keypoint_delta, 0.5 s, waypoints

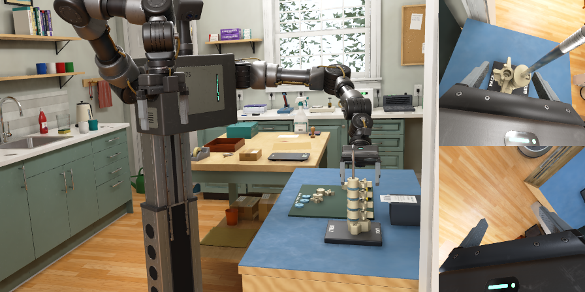R -143 147 1178, 0 100 0, 74 0 67, 110. L 419 396 1439, -21 71 -68, -96 0 29, 92. Base. Camera 577, -1 18 98, 100 5 0

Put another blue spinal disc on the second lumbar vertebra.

R500500500 L491506593497501503496500498 B500500500
